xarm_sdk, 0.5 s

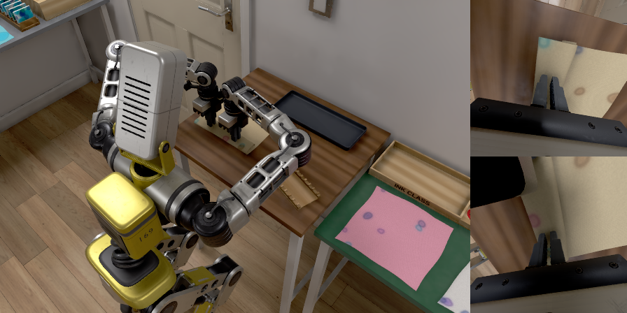R 402 36 29, 0 0 -100, 100 1 0, 8. L 398 153 28, 0 -1 -100, 100 0 0, 7. Base. Camera -275 -635 1004, 47 47 -75, 68 -73 -3
right.set_servo_cartesian([401.8, 35.9, 28.5, -179.7, 0.0, 90.5])
right.set_gripper_position(58)
left.set_servo_cartesian([398.3, 152.8, 28.0, -179.9, 0.3, 90.2])
left.set_gripper_position(54)
base.move(0.0, 0.0, 0.0)

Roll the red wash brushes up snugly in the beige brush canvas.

right.set_servo_cartesian([372.3, 36.0, 42.9, -172.2, -0.3, 90.5])
right.set_gripper_position(197)
left.set_servo_cartesian([371.9, 152.5, 42.4, -172.3, 0.3, 90.3])
left.set_gripper_position(201)
